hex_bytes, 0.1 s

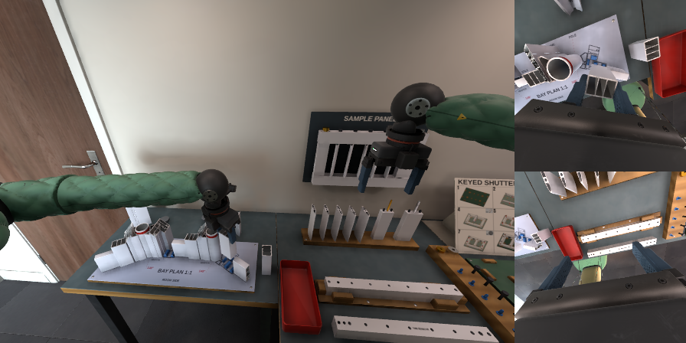R 338 267 420, 0 100 0, 100 0 -7, 110. L -101 464 446, 9 99 13, 81 0 -59, 45. Base. Camera 640, 0 46 89, 100 0 0

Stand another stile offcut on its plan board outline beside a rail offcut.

8008008008008008000007E08038D3800800800AD2800800800
